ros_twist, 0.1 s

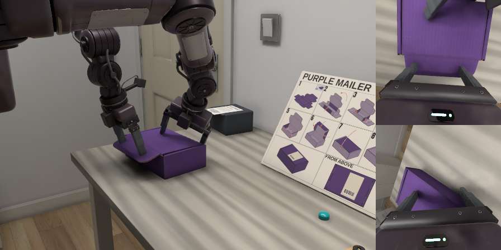R 593 -17 897, 5 48 -88, 45 -79 -41, 109. L 444 15 912, 29 -3 -96, -11 -99 0, 106. Base. Camera -92 -834 1269, 63 72 -30, 75 -66 -2

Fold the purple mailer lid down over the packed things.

right_twist: {linear: {x: -0.010, y: -0.004, z: 0.002}, angular: {x: 0.00, y: 0.00, z: 0.00}}
right_gripper: {position: 0.109}
left_twist: {linear: {x: 0.013, y: 0.004, z: -0.038}, angular: {x: -0.02, y: 0.03, z: 0.01}}
left_gripper: {position: 0.106}
cmd_vel: {linear: {x: 0.000, y: 0.000}, angular: {z: 0.00}}
